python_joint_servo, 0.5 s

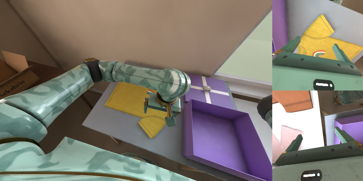R joints 83 13 87 119 54 129 3, 197 -574 165, 0 0 -100, 0 100 0, 110. L joints 83 7 -84 110 119 -123 143, 347 -35 139, 0 0 -100, 0 100 0, 110. Torso joints 312. Base. Head 15 52. Camera 149 21 541, 59 16 -79, 26 -97 0
right.servo_j([1.450, 0.231, 1.520, 2.072, 0.942, 2.243, 0.061])
right.gripper.move(0.110)
left.servo_j([1.441, 0.120, -1.468, 1.916, 2.078, -2.138, 2.504])
left.gripper.move(0.110)
torso.move(0.312)
base.move(0.000, 0.000, 0.000)
head.move(0.262, 0.907)

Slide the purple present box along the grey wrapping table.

right.servo_j([1.448, 0.237, 1.523, 2.066, 0.944, 2.243, 0.061])
left.servo_j([1.443, 0.114, -1.470, 1.912, 2.079, -2.139, 2.507])
base.move(0.017, 0.077, 0.000)
